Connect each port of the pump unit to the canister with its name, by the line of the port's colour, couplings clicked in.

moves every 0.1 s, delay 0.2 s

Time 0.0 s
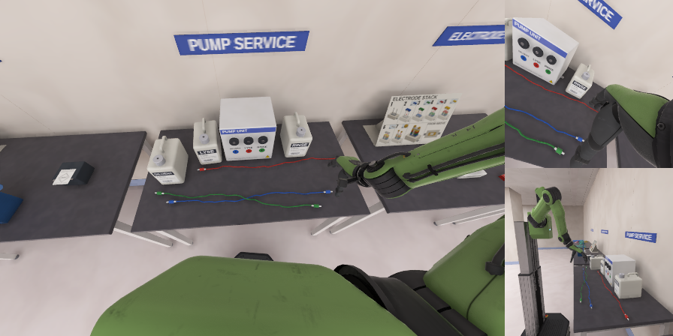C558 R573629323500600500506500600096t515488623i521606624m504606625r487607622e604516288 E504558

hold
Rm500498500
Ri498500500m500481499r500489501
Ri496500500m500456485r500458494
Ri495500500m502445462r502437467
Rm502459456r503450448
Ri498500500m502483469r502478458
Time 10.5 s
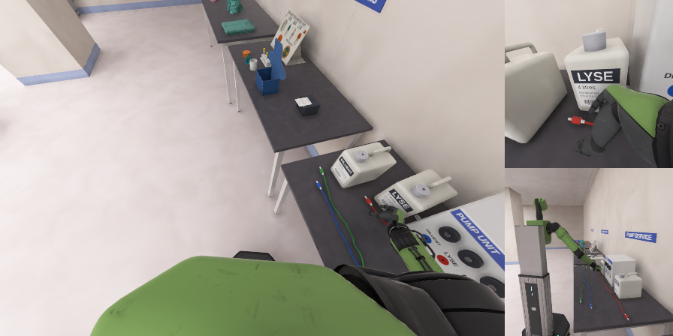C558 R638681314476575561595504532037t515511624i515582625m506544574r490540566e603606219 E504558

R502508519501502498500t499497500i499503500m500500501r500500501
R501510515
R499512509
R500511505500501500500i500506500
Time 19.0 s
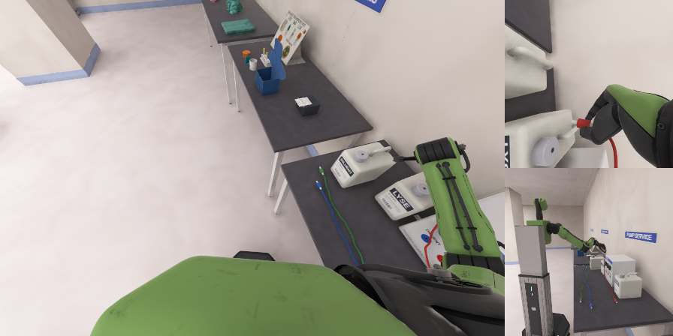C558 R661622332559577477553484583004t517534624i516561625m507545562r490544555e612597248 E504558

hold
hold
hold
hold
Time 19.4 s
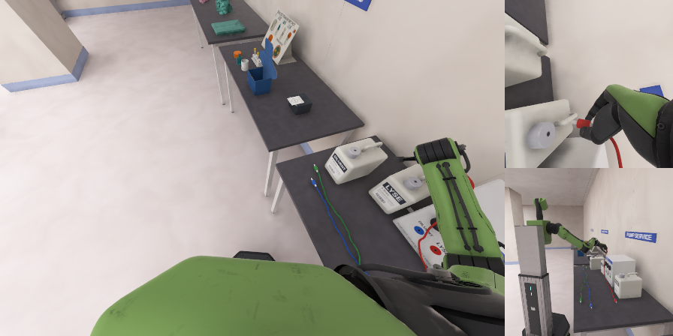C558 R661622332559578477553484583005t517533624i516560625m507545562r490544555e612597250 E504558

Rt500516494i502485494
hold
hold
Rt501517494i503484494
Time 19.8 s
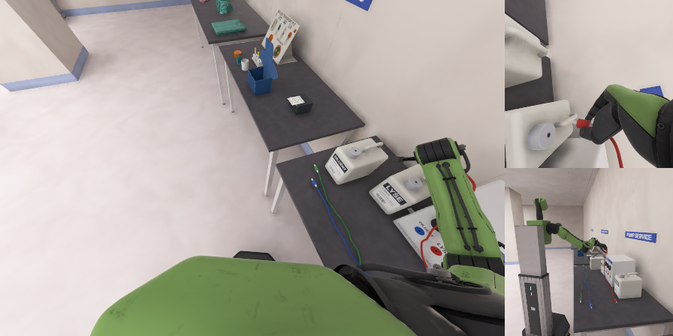C558 R661622332559577477553484583005t517533624i516560625m507545562r490544555e612597250 E504558

hold
Rt500518494i503483494
hold
R499500499499499499500
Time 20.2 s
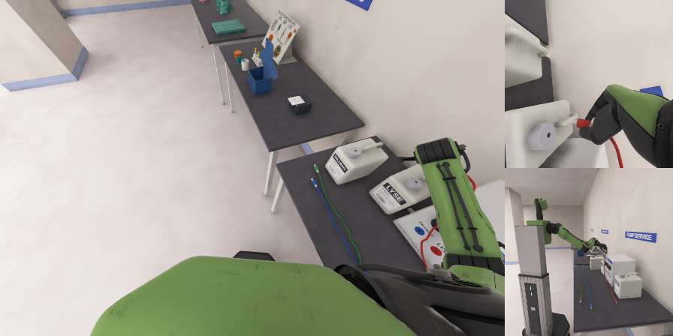C558 R661622332559577477553484583005t518533624i516560625m507545562r490544555e612597249 E504558

R499499499498497498500
R498499498496494496500
R497499497495492495500
R496500496494492495500
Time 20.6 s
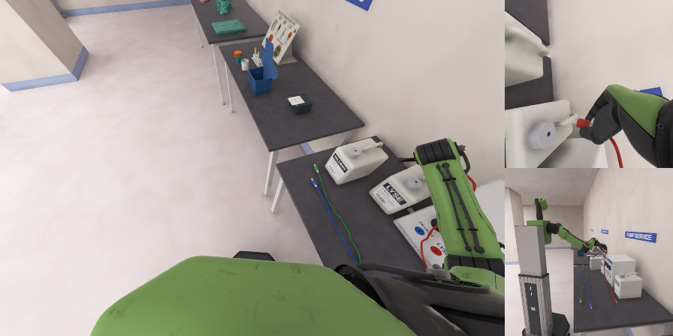C558 R661622331561576477550485585005t518533624i516560625m507545562r490544555e613596248 E504558

R495500496494491495500
R495504496494491495500
R495509496494492497500
R495514495495493498500
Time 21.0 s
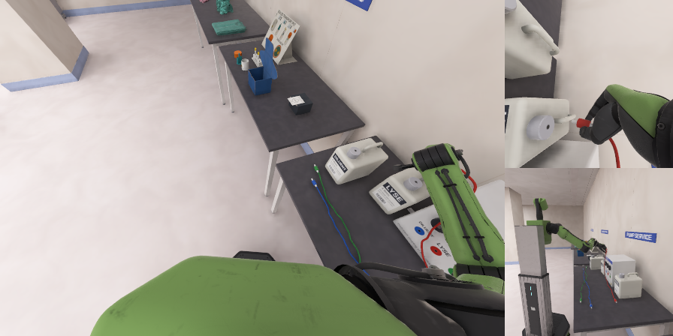C558 R660622330569569479539488591005t518533624i516560625m507545562r490544555e614595244 E504558

R495516495496494499500
R496513496497496500500
hold
R499502500
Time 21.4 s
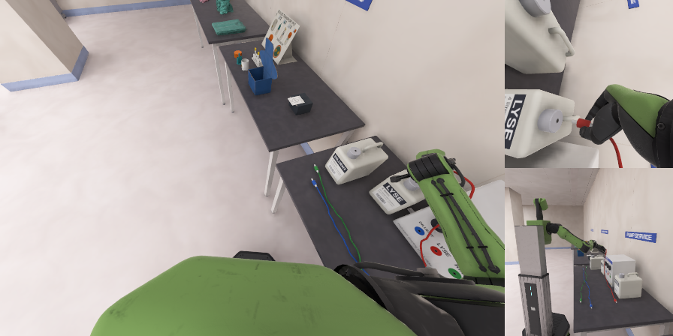C558 R658628328574565482528495596005t518533624i516560625m507545562r490544555e614595239 E504558

hold
hold
hold
hold
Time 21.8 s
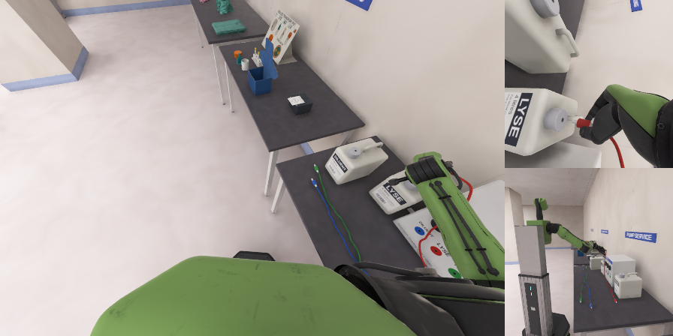C558 R658629327574565482527495596005t518533624i516560625m507545562r490544555e614595239 E504558

R500503500t499516494
R501506500499500501500
R501508500
R500507500500499501500
R500506500
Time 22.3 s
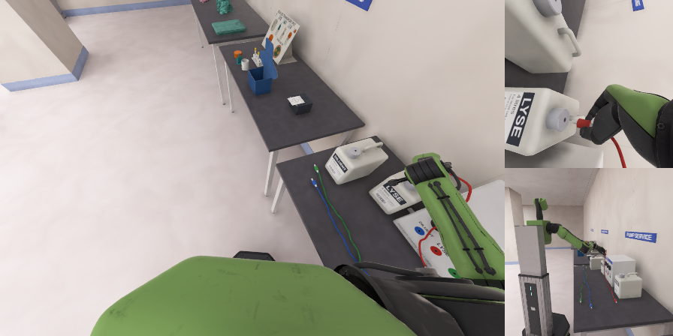C558 R658631327573566482527496596005t517533624i516560625m507545562r490544555e614597239 E504558

R500505500500500501500
R500505500
R500504500
R499503500
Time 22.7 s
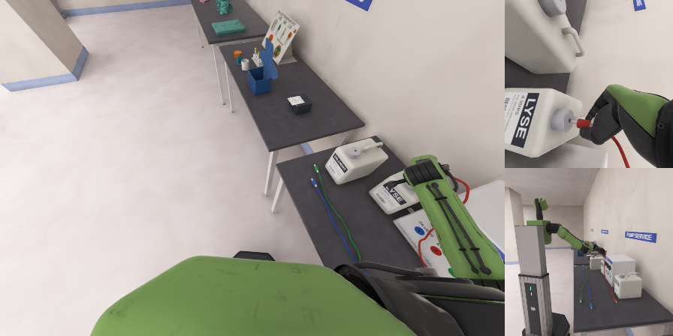C558 R658633328572567482527497596005t517533624i516560625m507545562r490544555e613597239 E504558

R499503500500500500500
R500503500
R500502500500500500500
R499502501
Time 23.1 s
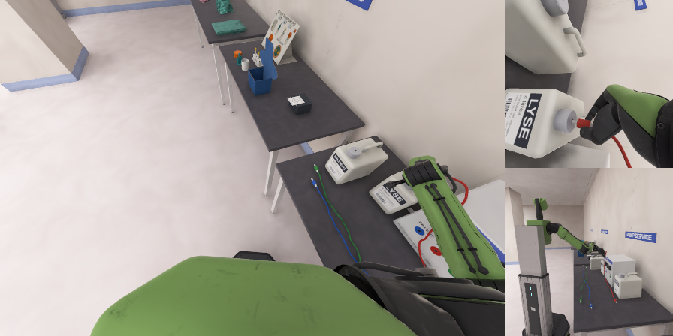C558 R658635327572567482527497596005t517533624i516560625m507545562r490544555e613598239 E504558

R499502501500499500500
R499503501
R500503501499500501500t502521492i504478491
R500503501t504525490i505474488
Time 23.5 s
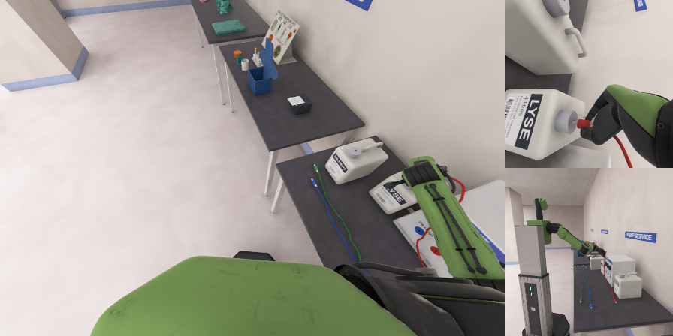C558 R658635328572567483526497597005t516533624i516560625m507545562r490544555e612598239 E504558

Rt505529487i505470485
Rt505532485i505467482
Rt507536482i508465480
Rt507537480i508463478
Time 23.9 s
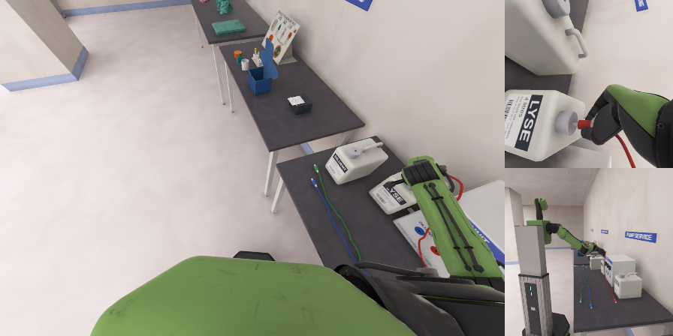C558 R658635328572568482526497596004t515534624i516560625m507545562r490544555e612599240 E504558

R500502500500500500500t507535482i508465480
R500500501t506534483i507466481
R501497502t506533484i507467482
R501495502t506532485i507468483
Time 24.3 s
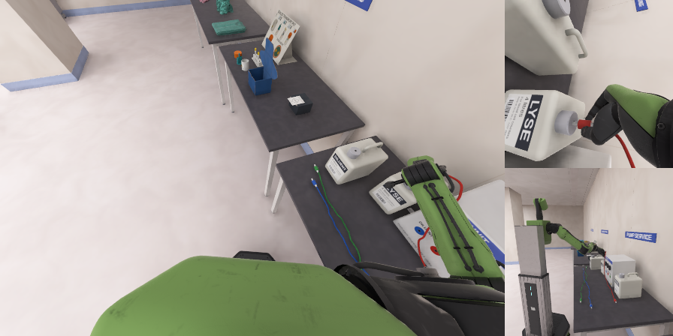C558 R658635328572568482526497596004t515534623i516560625m507545562r490544555e612599240 E504558

R500494501500500499500t504525489i505474488
Rt501518494i503482493m500501499r500500499
Rt499512496i502487495
hold
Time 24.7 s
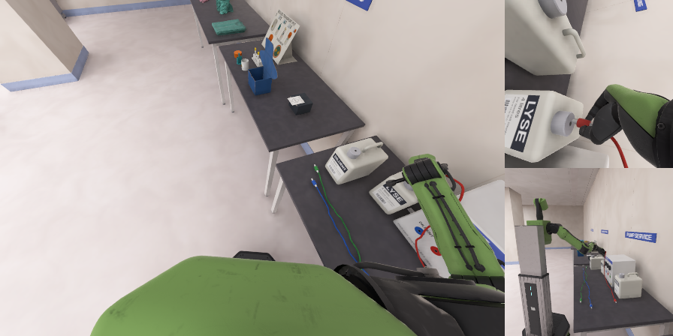C558 R658633329572567482526497596004t519534624i516560625m507545562r490544555e612598240 E504558

Rt499513496m500499500
Rt499515495i503485495m500499501r500500501
Rt499517494i503483494
R500500498t499519494
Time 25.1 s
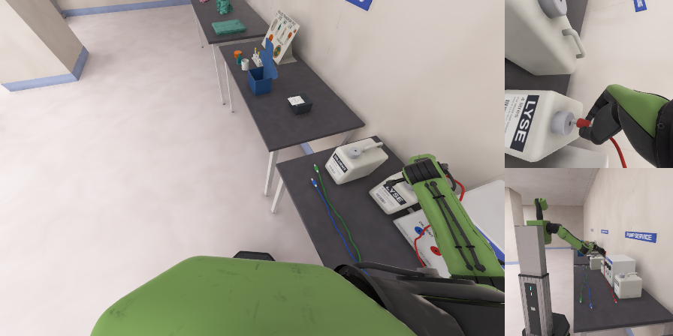C558 R658634329572567482526497596005t519533624i516560625m507545562r490544555e612598240 E504558

R500500496
R499500495i503482493
R500502497t499518494
R500503499
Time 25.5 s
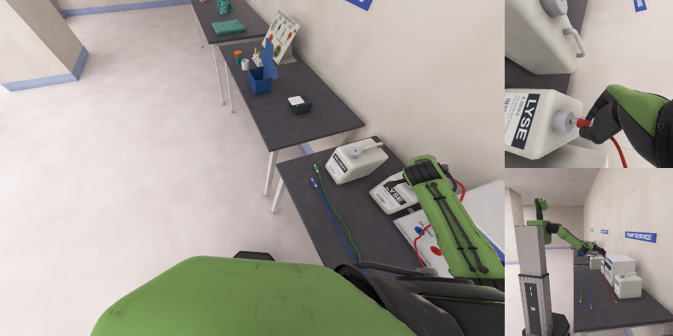C558 R658634327572567482526497596004t518533624i516560625m507545562r490544556e613597239 E504558

R500503500t499517494i503483493
R499503501500500501500
R499503501
R499502501
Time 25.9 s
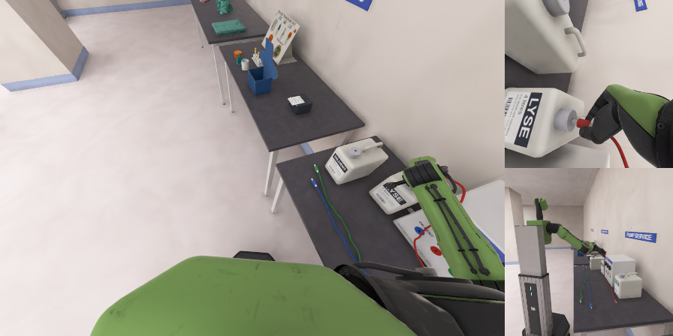C558 R658635327572567482526497596005t518533624i516560625m507545562r490544556e613598239 E504558

R500503502
R500503502t501522492i504478491
Rt503526489i505474488
Rt504530487i506470486
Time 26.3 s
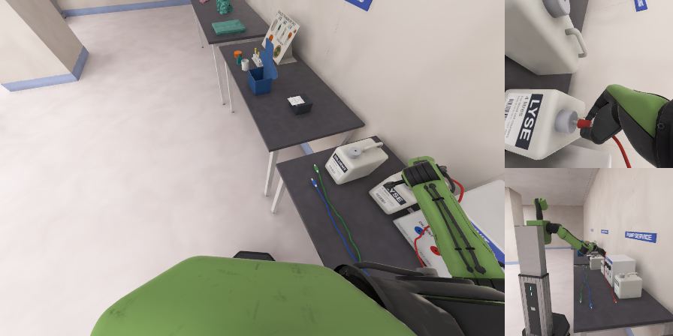C558 R658635328572568483526497596004t516533624i516560625m507545562r490544556e612599240 E504558

Rt504533484i506467483
Rt506537481i508464480
R500501500
R501499500t505535482i507466481
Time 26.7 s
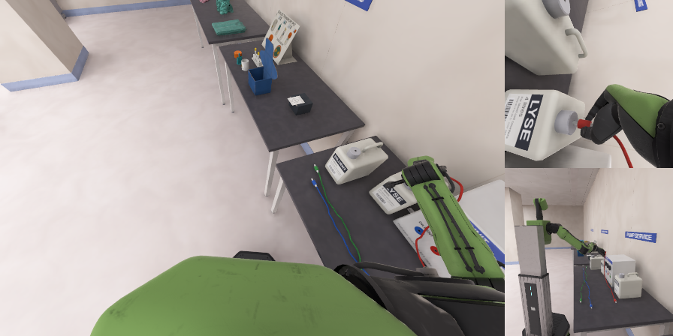C558 R658635328572568483526497596004t516534624i516560625m507545562r490544556e612599240 E504558

R501496501t505533484i507467483
R500494501500500499500t503530486i506470485
R499494500t501522491i504477490m500500499r500500499
Rt500514495i503485494
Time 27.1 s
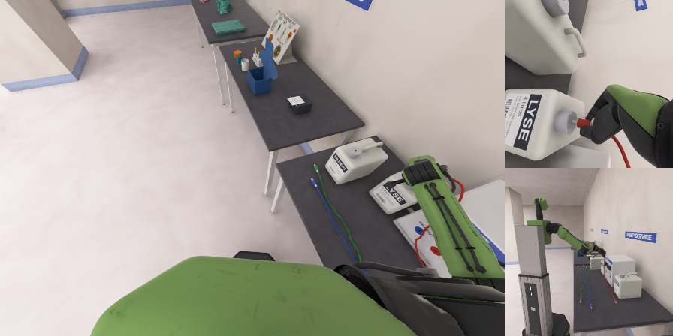C558 R658634328572567482526497596004t518534624i516560625m507545562r490544556e612598240 E504558

R500499500t499511497i500487496
Rt500512496i498487495
Rt501514495i501486495m500500501r500500501
Rt501515495
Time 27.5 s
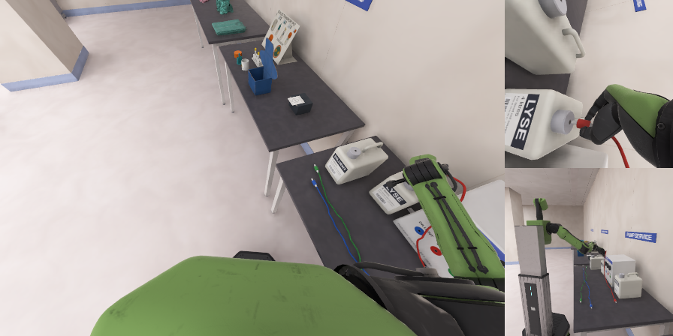C558 R658633328572567482526497596005t517532624i516560625m507545562r490544555e613598240 E504558

Rt501517494i503485494
R499501499t501518494i503483494
R498502499
R498503499i503483493
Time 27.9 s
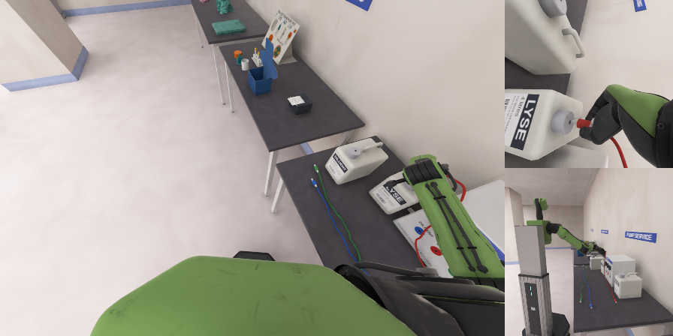C558 R658633328572567482526497596005t518533624i516560625m507545562r490544556e613598240 E504558

R499503500500500501500i503482493
R500503500
R500502500
R500502500
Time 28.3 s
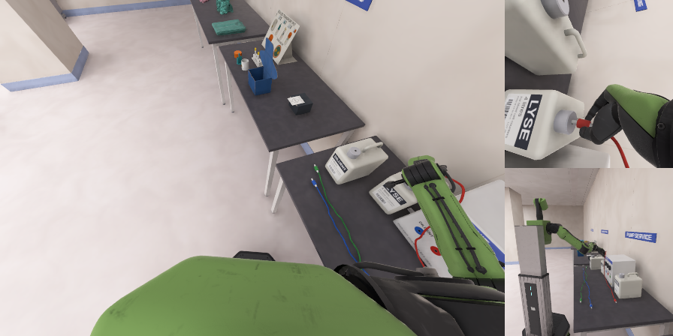C558 R657635328572568482526497596005t518533624i516560625m507545562r490544556e612598240 E504558

R500502500
R500503501t501520493i503481493
R500504501t502524490i504477490
Rt503528488i505473487
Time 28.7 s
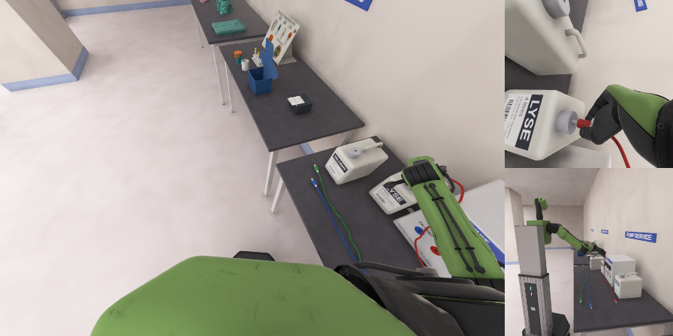C558 R658635328572568483526497596005t517533624i516560625m507545562r490544556e612599240 E504558

Rt504531486i506470485
Rt505534484i507467482
Rt506536481i508465480
Rt505534483i507466482
R502501500t505533484i507467483
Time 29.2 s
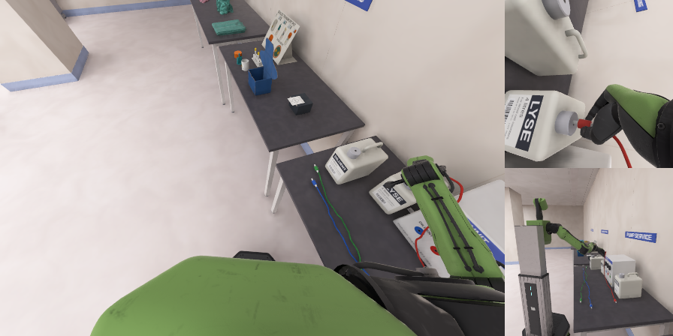C558 R658635329571568483526497597004t516534624i516560625m507545562r490544556e612599240 E504558

R504498499t505532485i507468483
R503496499500501499500t504531486i506469484
R501495500t502528488i505472487
R500495500t500520493i504480492m500500499r500500499
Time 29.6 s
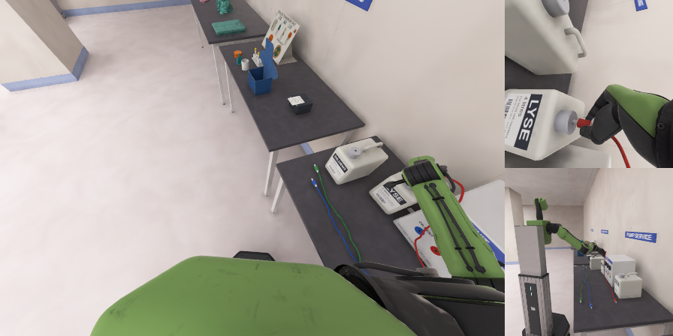C558 R658635328572567482527497596004t518534624i516560625m507545562r490544556e612598240 E504558

R499497500t499511497i501487496
Ri500488496
hold
Rm500500501r500500501
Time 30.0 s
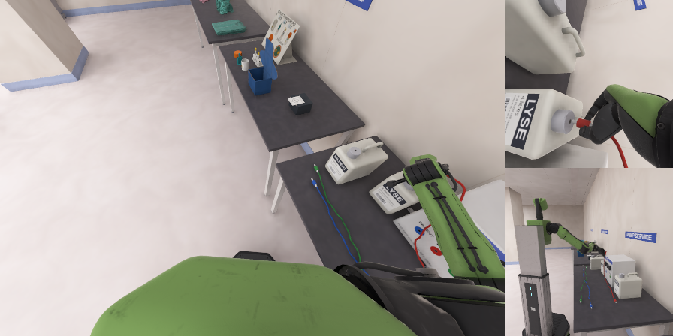C558 R658633328572567482527497596005t518532624i516560625m507545562r490544555e613598240 E504558

hold
R500500500
R502501500
R503502499
R501502499t500513496
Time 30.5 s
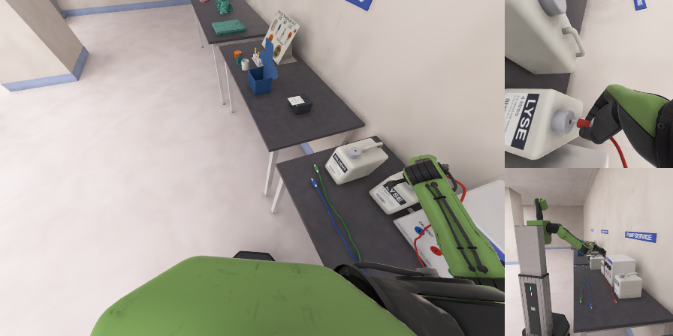C558 R658634328572567482527497596005t518532624i516560625m507545562r490544556e613598240 E504558

R500502500
R499502500
R499503500i502487495
R499503501
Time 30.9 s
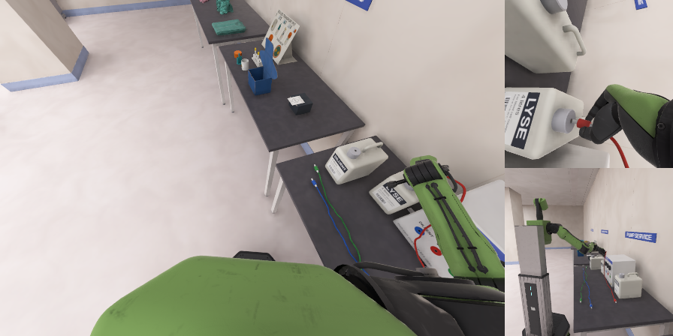C558 R659635328572567482527497596005t518533624i516560625m507545562r490544556e612598240 E504558

R499502501500500500500
R499502501500500500500t499515495i502486495
Rt501518494i503483494
R500502501500500500500t501517494i503484494
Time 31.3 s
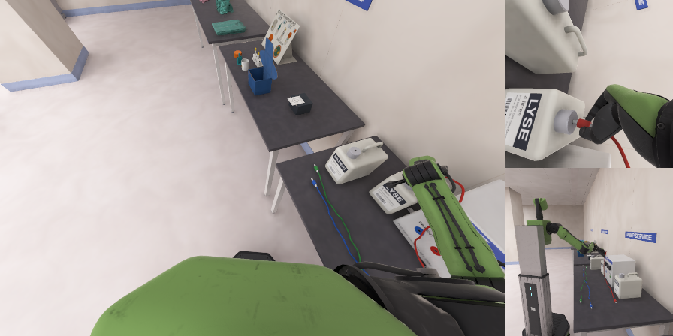C558 R659636328572568482527497596005t517532624i516560625m507545562r490544556e612599240 E504558

hold
R500501500t502519493i503483493
Rt503522491i504479491
R500501500t503528488i505474488
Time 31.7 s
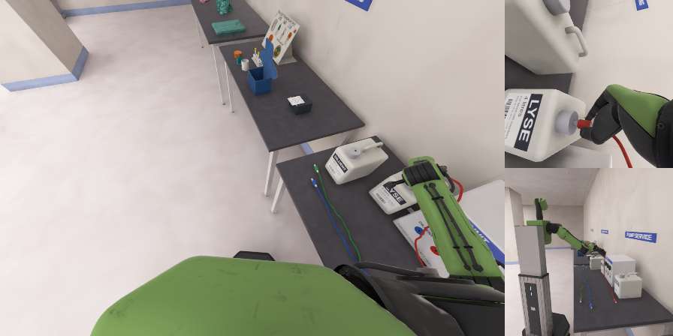C558 R659636329571568482526497596005t516533624i516560625m507545562r490544556e612599240 E504558

R498503501t503532485i504469484
R498506500499500501500t504535482i504464479
R499505500t506537481
R500505500t507535482i507465481
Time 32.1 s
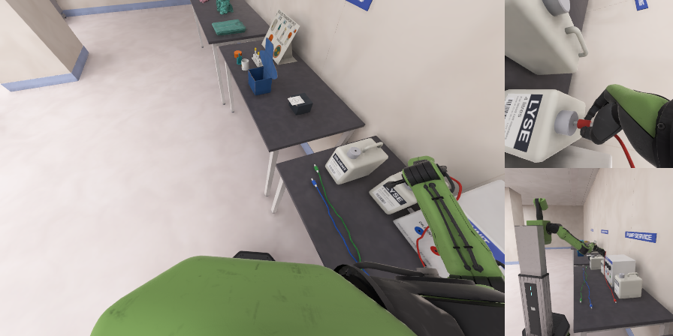C558 R658636329571568482526497596004t515534624i516560625m507545562r490544556e611600241 E504558

R500506500t507534483i507467482
Rt506532485i506468484
Rt505530486i506470485
Rt506529487i506471486
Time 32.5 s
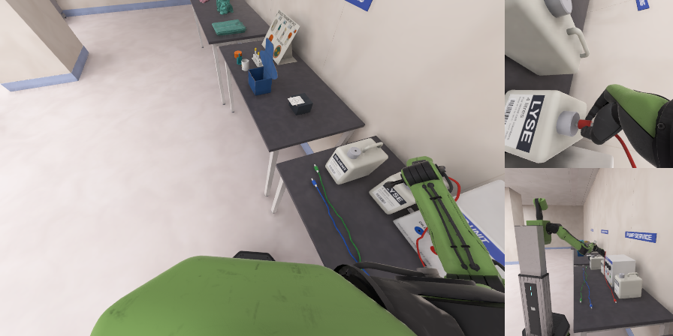C558 R658637329571568482526498596003t516534624i516560625m507545562r490544556e611600241 E504558

Rt505527488i505473487
Rt505526489i505473488
Rt503515495i503485495
Rt500501500i500498500
